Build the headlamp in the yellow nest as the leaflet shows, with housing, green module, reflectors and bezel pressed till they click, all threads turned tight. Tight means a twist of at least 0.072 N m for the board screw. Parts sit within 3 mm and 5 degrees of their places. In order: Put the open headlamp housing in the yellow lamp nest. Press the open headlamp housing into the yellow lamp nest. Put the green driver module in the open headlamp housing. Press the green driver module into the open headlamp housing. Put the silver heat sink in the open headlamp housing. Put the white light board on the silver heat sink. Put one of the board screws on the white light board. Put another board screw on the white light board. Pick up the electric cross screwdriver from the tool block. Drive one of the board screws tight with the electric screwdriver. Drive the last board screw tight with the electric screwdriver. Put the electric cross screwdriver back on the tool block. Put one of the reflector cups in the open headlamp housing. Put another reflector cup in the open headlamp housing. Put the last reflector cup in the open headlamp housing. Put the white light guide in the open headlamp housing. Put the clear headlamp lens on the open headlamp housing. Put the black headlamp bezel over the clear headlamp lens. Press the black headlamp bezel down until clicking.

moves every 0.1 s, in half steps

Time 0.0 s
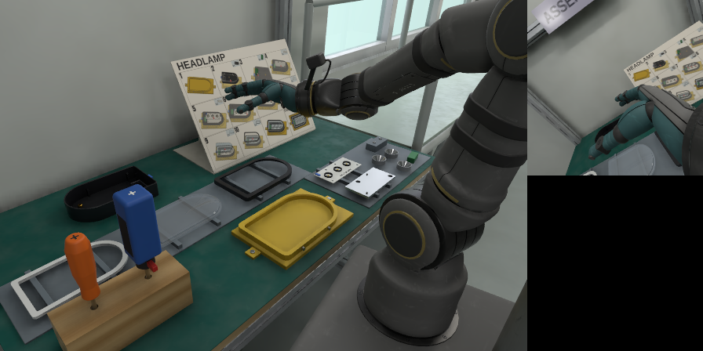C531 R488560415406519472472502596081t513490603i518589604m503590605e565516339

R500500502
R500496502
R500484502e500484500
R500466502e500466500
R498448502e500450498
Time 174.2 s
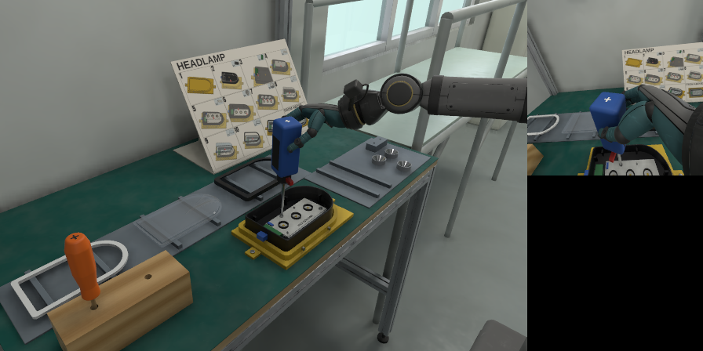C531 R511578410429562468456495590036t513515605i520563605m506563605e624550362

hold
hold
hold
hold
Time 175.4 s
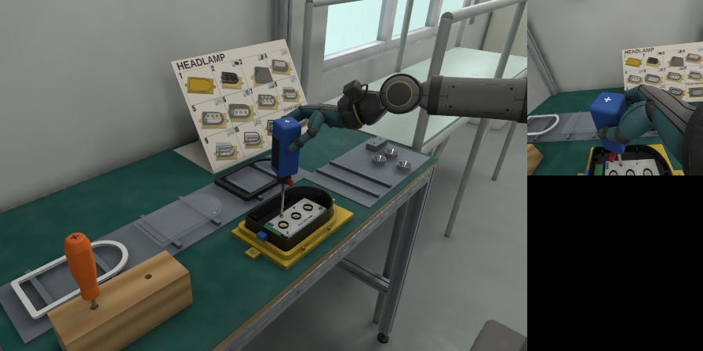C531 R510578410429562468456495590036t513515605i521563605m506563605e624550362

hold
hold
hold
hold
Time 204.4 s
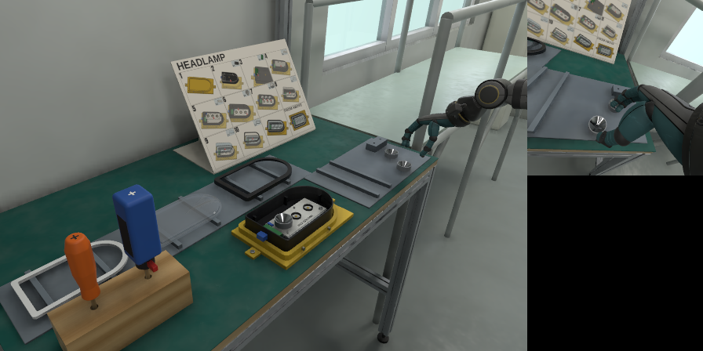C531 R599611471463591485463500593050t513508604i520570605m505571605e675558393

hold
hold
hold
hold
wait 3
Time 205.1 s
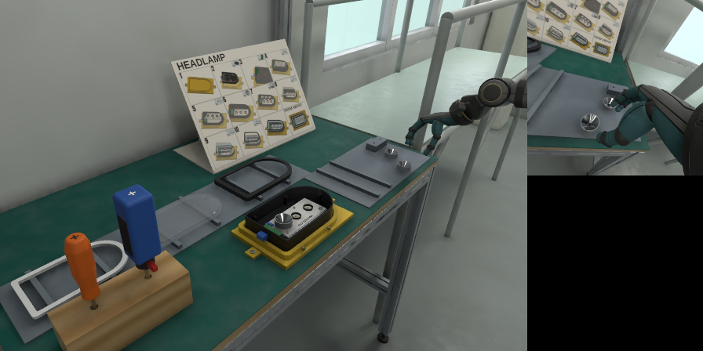C531 R601611473463592485463500593050t513508604i520570605m505571605e676559394

R498500500
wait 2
R489514496
R477530492500500502500e497508507
R468544488e492510511
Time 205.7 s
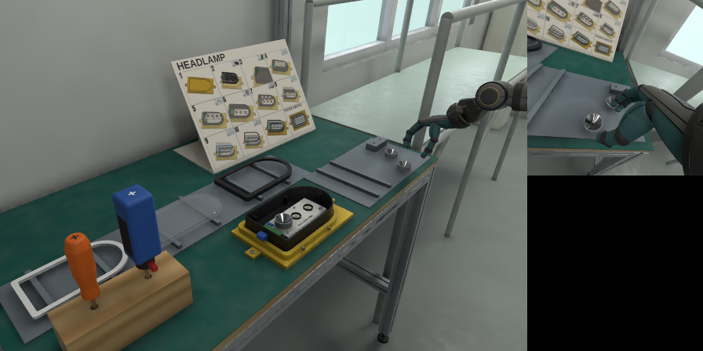C531 R599614472462591485463500593050t513508604i520570605m505571605e676559394

R466550487e488508512
R470544488e486504510
R475536491e486502508
R483526495e491502506
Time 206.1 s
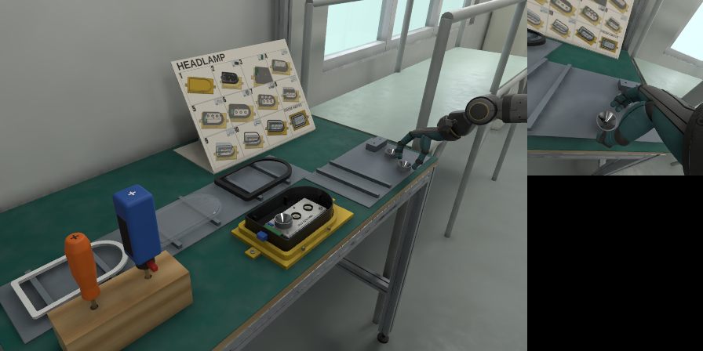C531 R595621471462591485463500593050t513508604i520570605m505571605e674560396

R487518495e493502505
Re495500503
R496506497500502500500
R498502500
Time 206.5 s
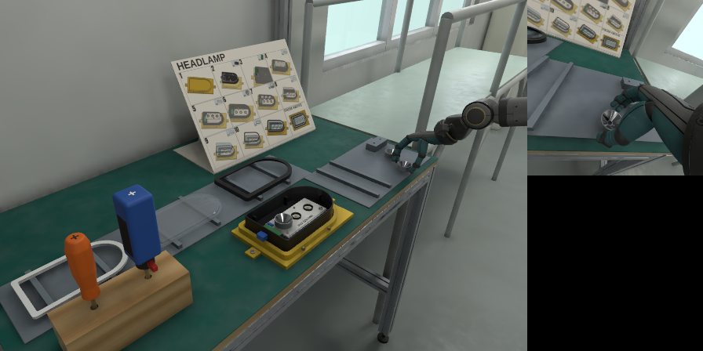C531 R593623470462591485464500593050t513508604i520570605m505571605e673560396

Rt500504500i500497500m500497500
Rt500509500i500492500m500491500
Rt500513500i500488500m500488500
Rt500511500i500488500m500488500
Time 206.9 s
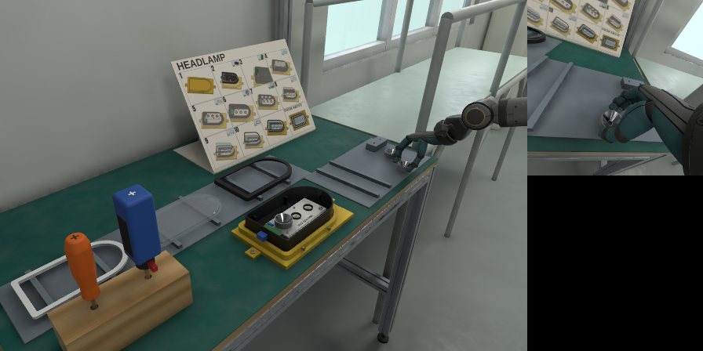C531 R593623470462591485464500593032t513517605i520561605m505562606e672560396

Rt500501500i500499500m500499500
Rt500506498i499500499m500497498
Rt501513497i499497499m500495497
Rt501515496i499494498m500493497
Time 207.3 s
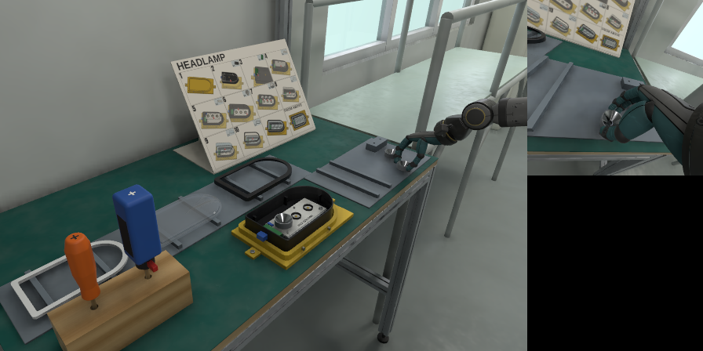C531 R593623470462591485464500593031t513518604i520560605m505562605e672560396

Rt501515497i499492499m500490498
hold
hold
Rm499491497
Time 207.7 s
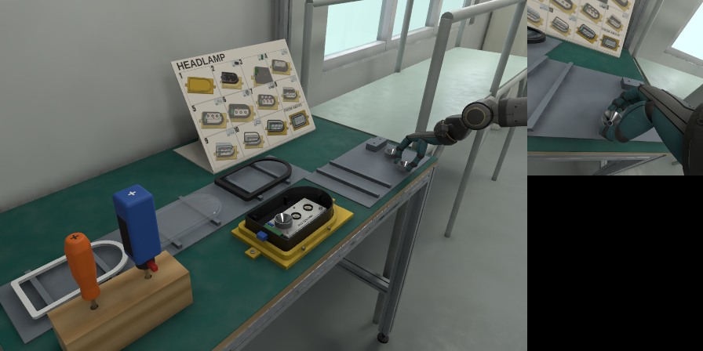C531 R593623470462591485464500593029t513518604i520559605m506561606e672560396

hold
hold
R500476500
R496452497
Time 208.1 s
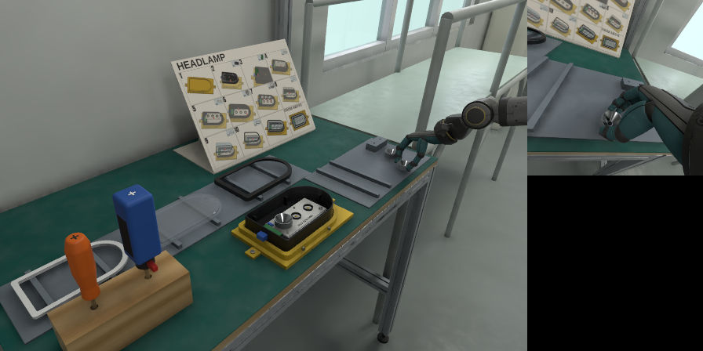C531 R593621470462591485464500593029t513518604i520559605m505561605e672560396

R486422489
R468412475
R439426456t500516496e474456477
R414454437e457454478
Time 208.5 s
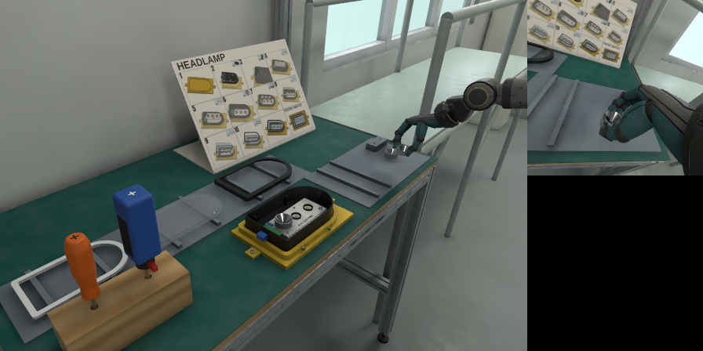C531 R588609466462591485464500593029t513518604i520559605m505561605e670554393

R397478423500498498500e443454477
R390492418e432452475
R386496415e425456475
R386498415e421460475
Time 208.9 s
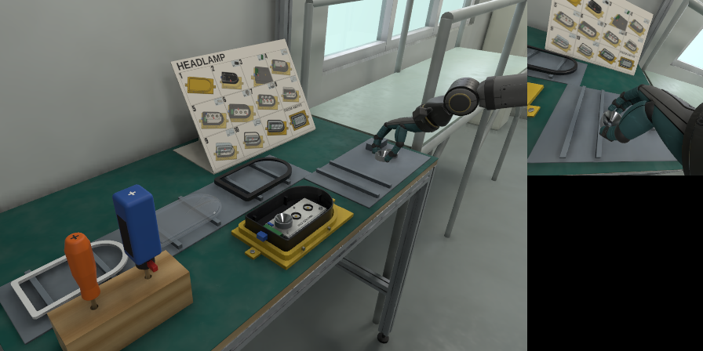C531 R570607453463592485464500593029t513518604i520559605m505561605e660546389

R386500413500500498500e419468474
R388498415e419474474
R388498413e419482474
R388498415e421488477
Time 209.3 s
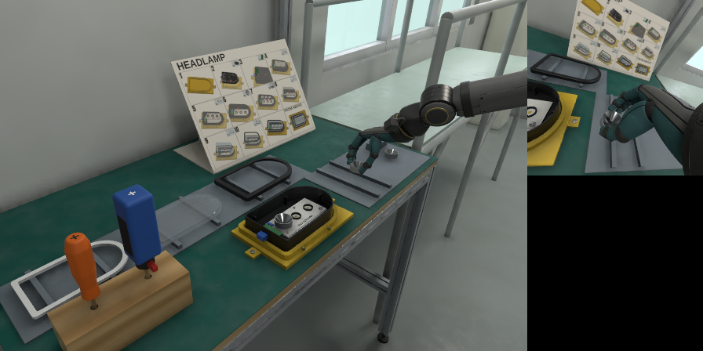C531 R552607439463592485464500593029t513518604i520559605m505561605e647542385

R388498415500500498500e420496481
R388498415e421504485
R388498415e421510487
R388498415e421518489
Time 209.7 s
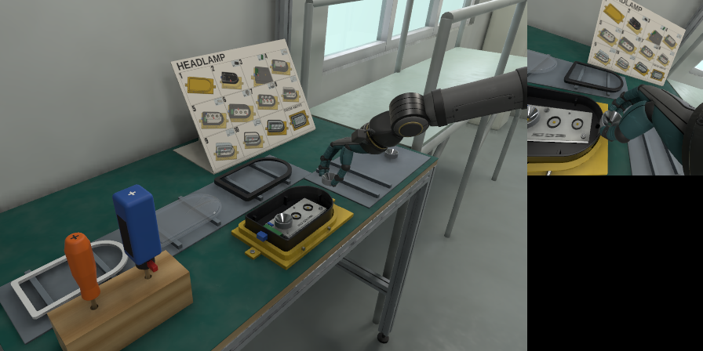C531 R534607425464592485464501593029t513518604i520559605m505561605e635542382

R394500418502498500500e423524489
R402506426e427528490
R427518445502500500500e440526493
R450530462
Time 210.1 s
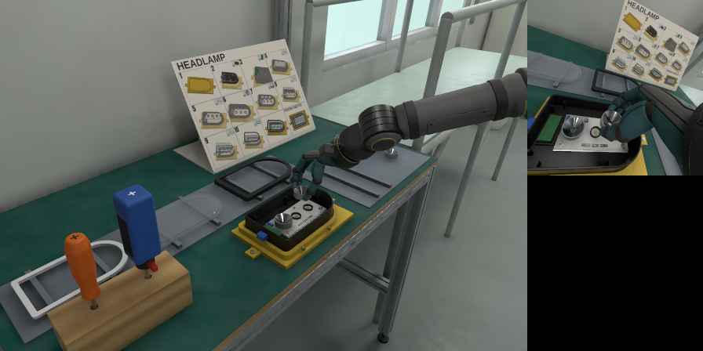C531 R520608414465593486463500593029t513518604i520559605m505561605e623546381

R475534481
R489530492500500500500
R498522500
hold
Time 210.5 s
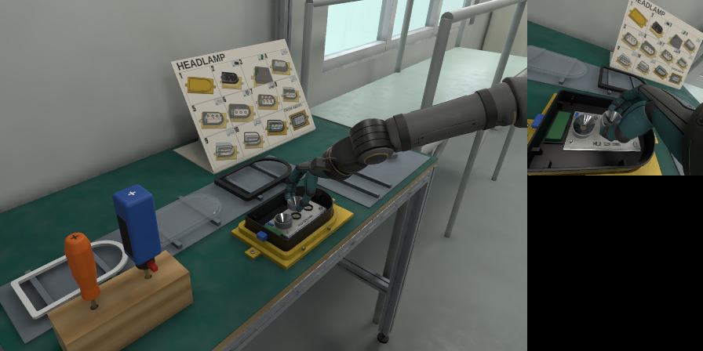C531 R517613412465593486463500593029t513518604i520559605m505561605e619548381

hold
Rt499516496i500494498
hold
hold
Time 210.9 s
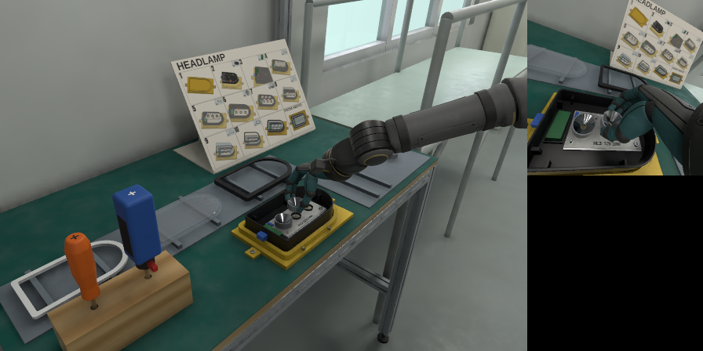C531 R517614412465593486463500593029t511518604i520558605m505561605e619548381

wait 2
R502498500
hold
R504498503t502515496
R502498502
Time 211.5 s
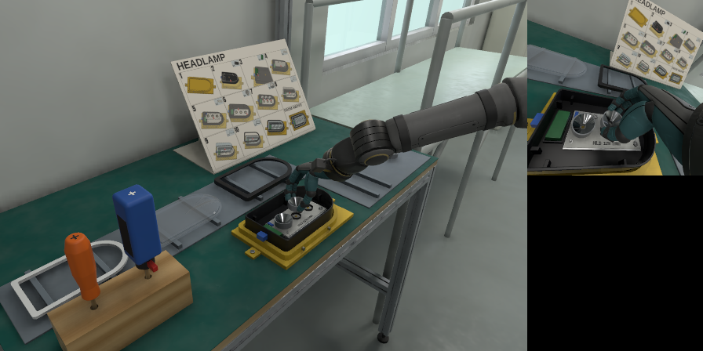C531 R517614412465593486463500593029t511518604i520558605m505561605e619548381

hold
hold
hold
R502502500
R502506500
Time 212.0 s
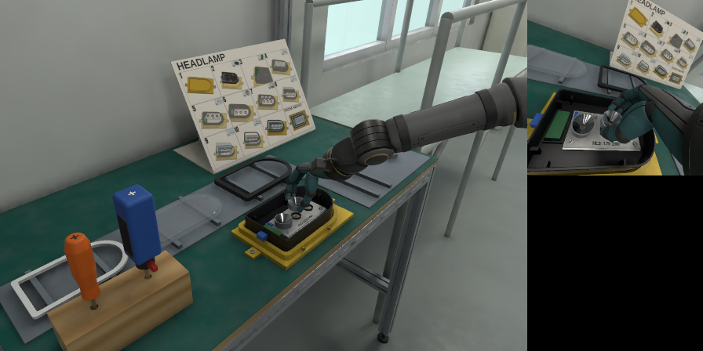C531 R517614412465593486463500593029t512518604i520558605m505561605e619548381

R502510498
R502512498500498500500
R502514498
R502514500
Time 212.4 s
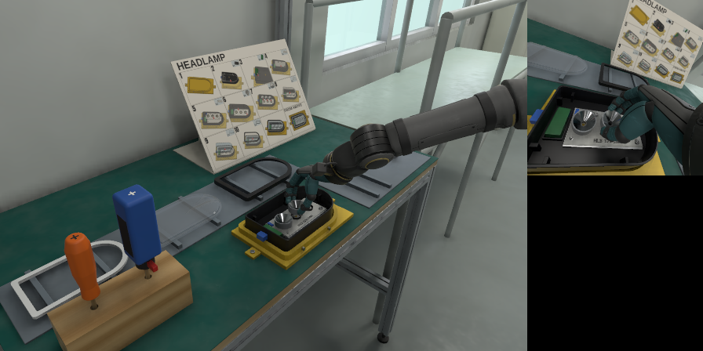C531 R517616412465593486463500593029t512518604i520558605m505561605e619548381

R502514500
R502514500
R502510500
Rt502516496
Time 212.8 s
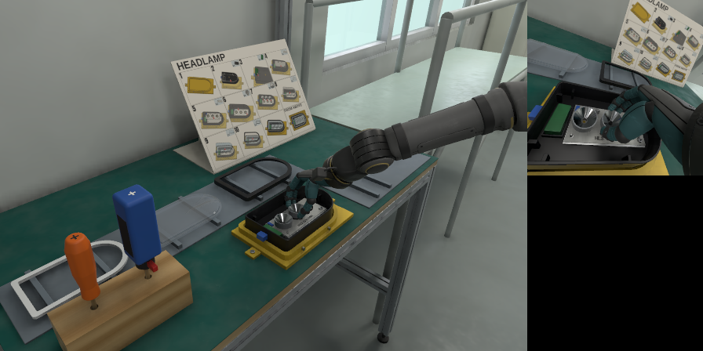C531 R517618412465593486462500593029t512518604i520558605m505561605e619549381

hold
hold
hold
R502502500t502524493i498490498m500487496
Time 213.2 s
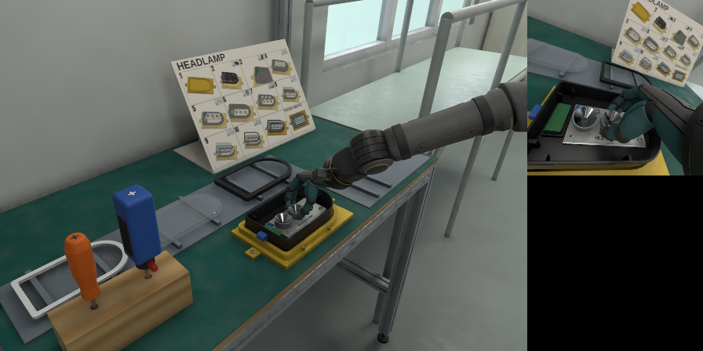C531 R517618412465593486462500593029t513518604i520559605m505561605e619549381

R502506500t503532488i498485496m500483494
R502512500t503532487m500483493
R502516502t502533487i498483495m499481493
R502520502
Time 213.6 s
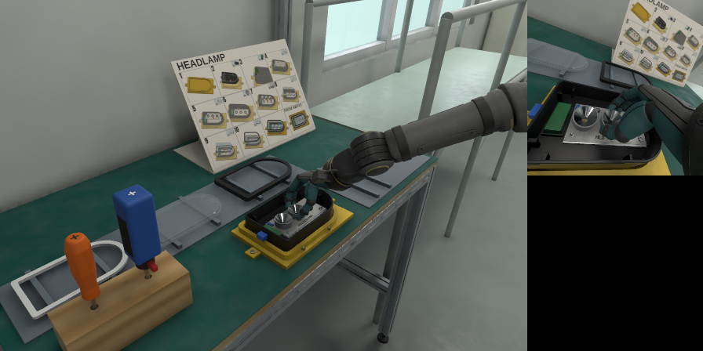C531 R517619412465592486462499593028t514519604i521558605m505561605e618549381

R502522502
R502524502
hold
R502522500t502533486
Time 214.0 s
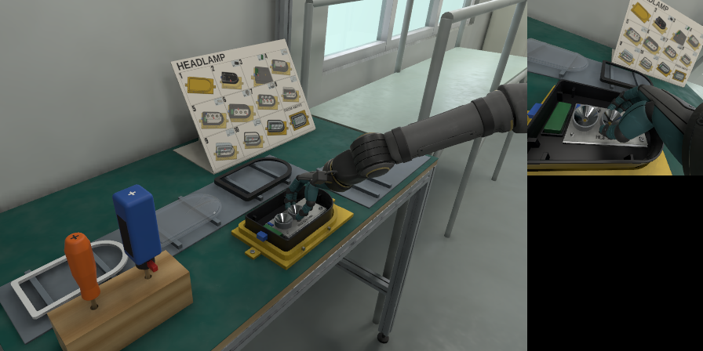C531 R517619412464592486462499593028t514519604i521558605m505560605e618549381

hold
hold
hold
R502506500498500498500
R500492500500500500500t501526492i498488497m500486496
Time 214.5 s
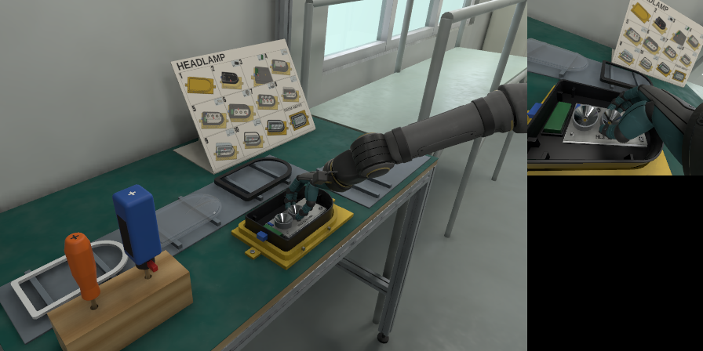C531 R517619412464592486462499593027t515520604i521558605m505560605e618549381

R500490500t500509498i499496499m500495499
Rt500499500i500501500m500501500
Ri500501500
Rt501499500i500502500m500502500
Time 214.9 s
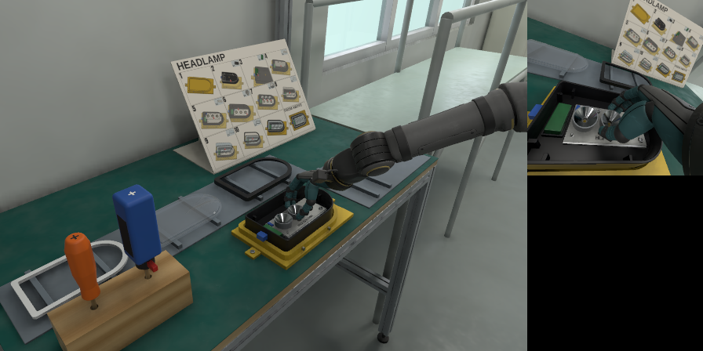C531 R517618412464592487462499593032t515517604i521560605m505563605e619548380

Rt501499500i500502500m500502500
Rt500494500i500505500m500505500
Rt499494500i500505500m500506500
Rt498496500m500503500
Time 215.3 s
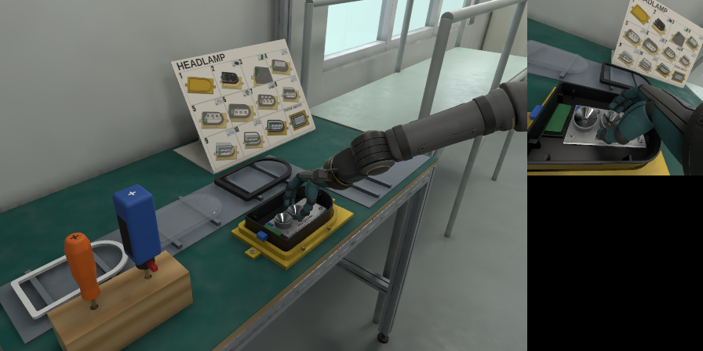C531 R517618412464592487462499593040t515513604i521564605m505567605e619548380

Ri499502500m501500500
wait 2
R506478503t499496500i500505500m500503500
R512458511
R538452536500504500500
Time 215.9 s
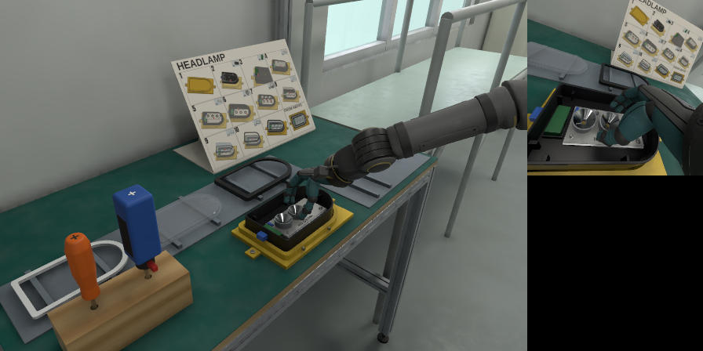C531 R518615412464592486462499593048t513509604i520570605m506569605e620547380

R567462562500506500500t500499500i500501500e555476511
R590480585498508500500m500501500
R602490595498510500500
R607498598498510502500
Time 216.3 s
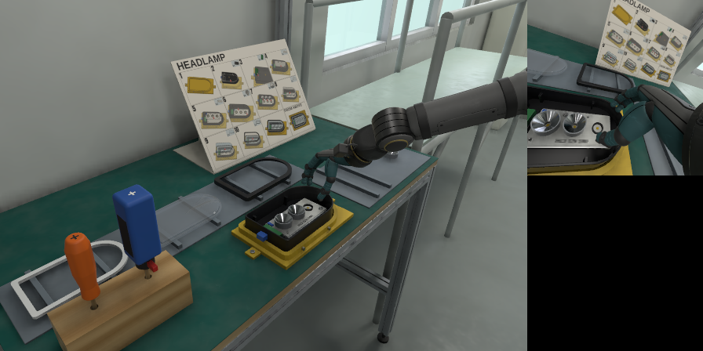C531 R530611423463592487466499594050t513508604i520571605m506571605e629544382

R609500601500510502500
R609500601500510500500
R609500601500510500500e563500520
R609500601500510500500e563508524
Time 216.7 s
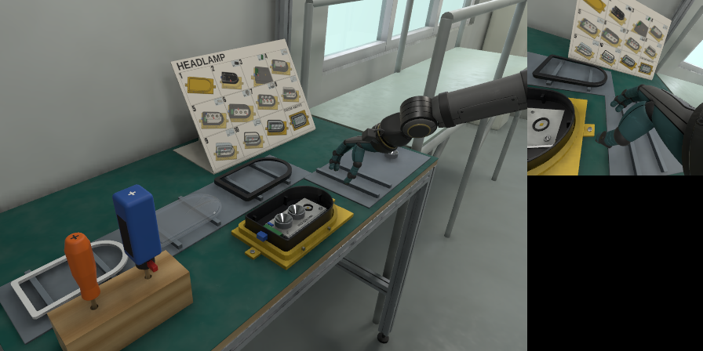C531 R547611439462592489471499596050t513508604i520571605m506571605e639542384

R609502601500512500500e564512527
R609500601500512500500
R609500601500512500500
R609500601500510502500
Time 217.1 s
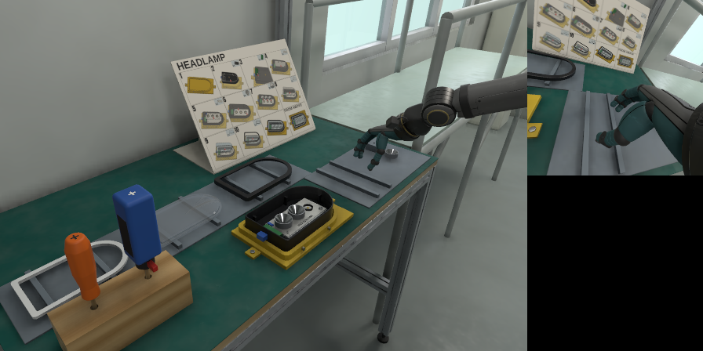C531 R564611456461592492477499597050t513508604i520571605m506571605e649544388

R609502601500510502500
R607500600500510502500
R607500598500510500500
R602500593500510500500e549548532
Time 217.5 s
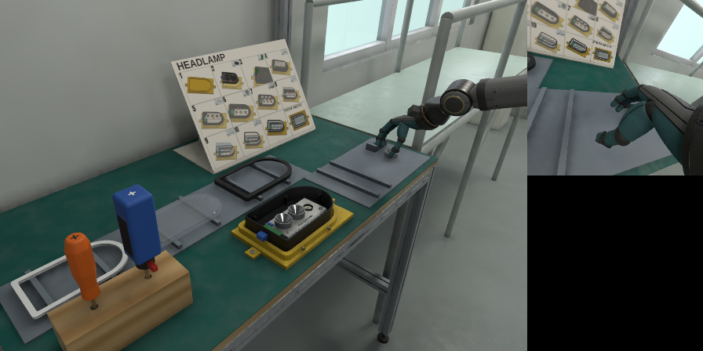C531 R581611472460591493483500598050t513508604i520571605m506571605e658550393

R595500588500510500500
R580500572
R562500557500506500500
R545500541500504500500
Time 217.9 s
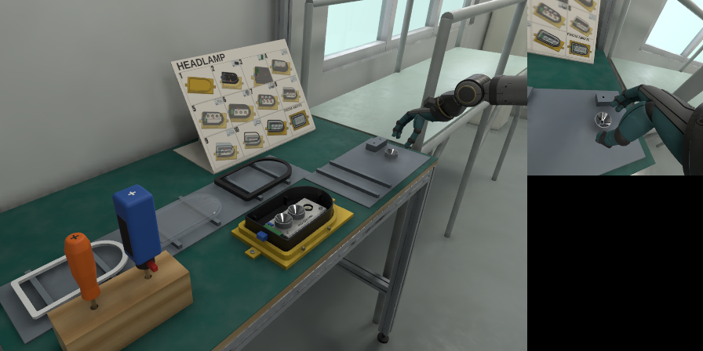C531 R595611484460591495487500599050t513508604i520571605m506571605e664557397

R531500528500504500500
R519502518
hold
hold
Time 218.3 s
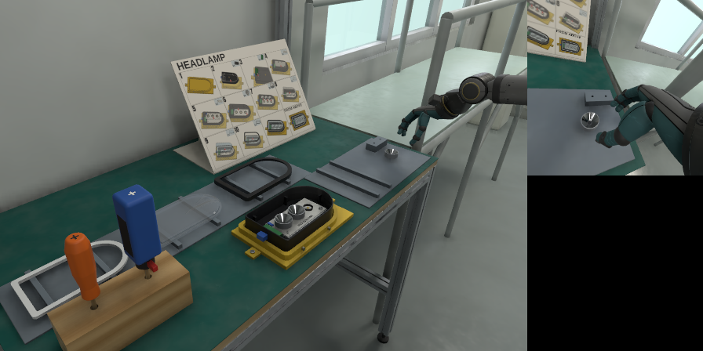C531 R599611488460591495488500599050t513508604i520571605m506571605e664559398

hold
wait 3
R498498498
hold
hold
